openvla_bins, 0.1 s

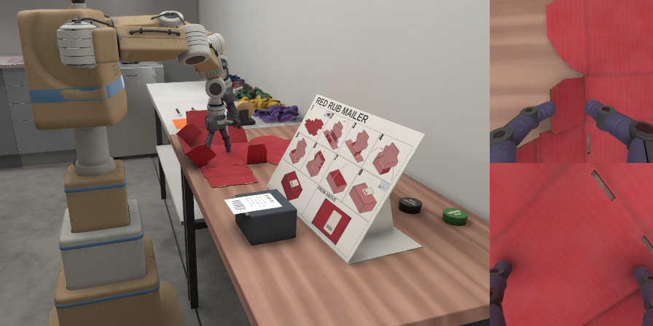R -95 -28 1465, 0 93 36, -49 32 -81, 126, tips 0 -73 147, 0 76 145. L -32 -153 1630, 29 87 40, 27 33 -91, 31, tips 0 23 146, 0 -25 147. Base. Camera 502, 0 -94 -35

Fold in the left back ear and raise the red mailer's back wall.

128 128 128 128 128 128 238 128 128 128 128 128 128 127 129 132 119 130 129 27 128 128 128 128 128 128 128 128 128
